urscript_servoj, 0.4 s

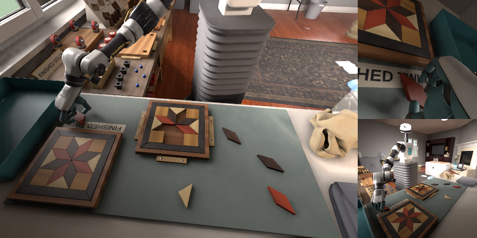R joints 28 50 49 39 -48 11, 457 -711 16, 0 1 -100, 79 -62 0, 22, tips 16 21 106, 17 73 108, 6 44 74, -10 40 66, -22 39 59. Torso joints 269. Base. Camera 916 -361 538, -63 6 -77, 8 100 1
servoj([0.4938, 0.8691, 0.8565, 0.6824, -0.8314, 0.1889])
rq_move(195)
set_thumb([0.016, 0.021, 0.106])
set_index([0.017, 0.073, 0.108])
set_middle([0.006, 0.044, 0.074])
set_ring([-0.010, 0.040, 0.066])
set_little([-0.022, 0.039, 0.059])
set_torso([0.269])
set_base([0.000, 0.000, 0.0000])

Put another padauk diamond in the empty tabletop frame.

servoj([0.5015, 0.8600, 0.8374, 0.6775, -0.8187, 0.1786])
rq_move(207)
set_thumb([0.016, 0.026, 0.106])
set_index([0.017, 0.068, 0.108])
set_little([-0.021, 0.039, 0.060])
set_base([0.000, 0.000, -0.0001])
